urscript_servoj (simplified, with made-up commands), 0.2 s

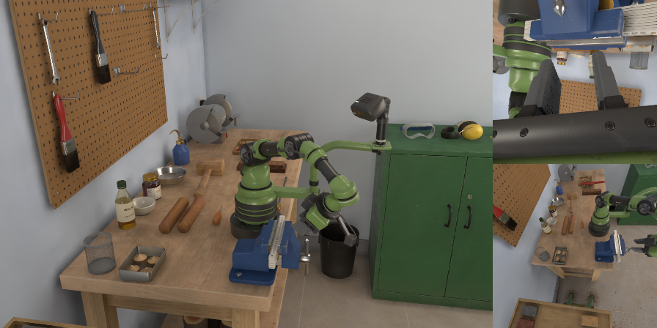R joints -40 63 51 -65 140 -89, 264 175 183, -40 -58 -71, 91 -33 -24, 36. Camera 1324 243 770, -91 -19 -37, -19 98 -2
servoj([-0.6936, 1.1021, 0.8950, -1.1406, 2.4377, -1.5504])
rq_move(157)

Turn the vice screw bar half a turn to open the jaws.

servoj([-0.7509, 1.2045, 0.8773, -1.1045, 2.3604, -1.5647])
